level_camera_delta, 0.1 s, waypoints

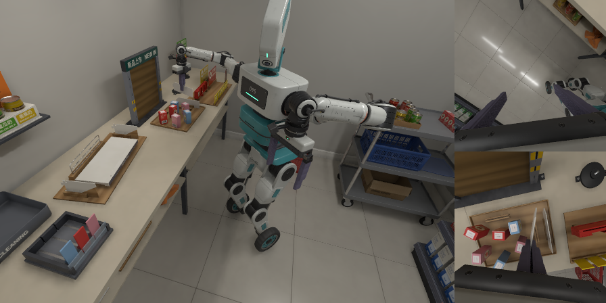R -261 677 1581, 0 100 0, 58 0 82, 2. L 231 545 615, 0 100 0, -52 0 85, 128. Base. Camera 851, 4 60 80, 100 -7 0

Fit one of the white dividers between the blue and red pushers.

R497499494500511500498 L500500500
